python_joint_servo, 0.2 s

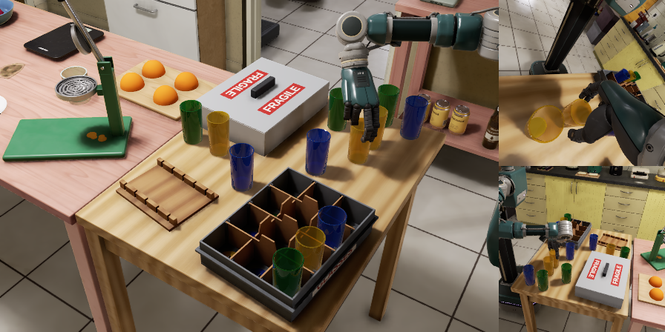R joints 71 68 -75 90 118 -99 -107, 427 -309 95, 0 0 -100, -64 77 0, 66, tips 15 6 124, 23 87 125, 7 87 126, -10 40 66, -21 39 59. Torso joints 633. Camera 130 726 832, 39 -67 -63, -87 -50 0
arm.servo_j([1.234, 1.189, -1.306, 1.575, 2.056, -1.722, -1.865])
arm.gripper.move(0.066)
arm.move_thumb(0.015, 0.006, 0.124)
arm.move_index(0.023, 0.087, 0.125)
arm.move_middle(0.007, 0.087, 0.126)
arm.move_ring(-0.010, 0.040, 0.066)
arm.move_little(-0.021, 0.039, 0.059)
torso.move(0.633)

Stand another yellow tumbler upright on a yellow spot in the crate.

arm.gripper.move(0.057)
arm.move_thumb(0.015, 0.011, 0.124)
arm.move_index(0.023, 0.083, 0.125)
arm.move_middle(0.007, 0.082, 0.126)
arm.move_ring(-0.010, 0.040, 0.065)
arm.move_little(-0.021, 0.039, 0.060)
